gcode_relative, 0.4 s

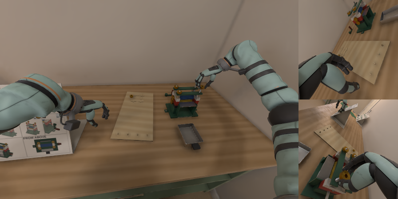R 549 -422 203, 1 1 -100, 41 91 1, 18, tips 13 24 104, 20 53 105, 5 55 105. L 459 85 162, 0 0 -100, -76 65 0, 30, tips 12 -18 105, 20 -61 105, 5 -61 105. Base. Camera 175 -24 475, 75 -22 -63, -24 -97 4

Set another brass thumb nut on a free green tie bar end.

T1 G91 G1 X-0.1 Y-0.5 Z-11.1 A0.0 B0.0 C0.0 S2.7
T2 G91 G1 X0.0 Y0.0 Z0.0 A0.0 B0.0 C0.0 S29.9
